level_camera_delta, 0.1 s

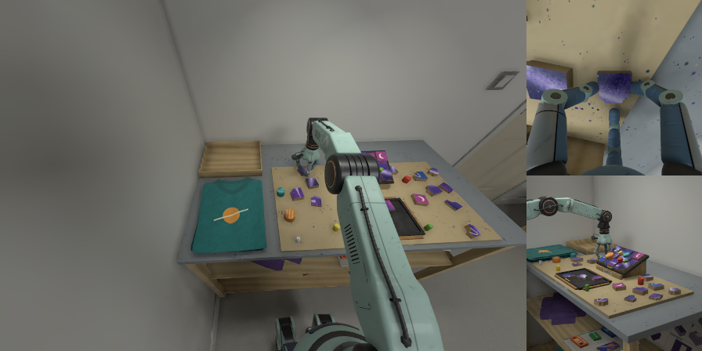R 223 649 639, 0 100 0, 10 0 99, 49, tips 0 -33 146, 29 18 147, -26 15 146. Base. Camera 678, 0 74 68, 100 0 0

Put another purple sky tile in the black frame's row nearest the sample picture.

R501488494500504500484t500504499i496496498m502499499 B500500500
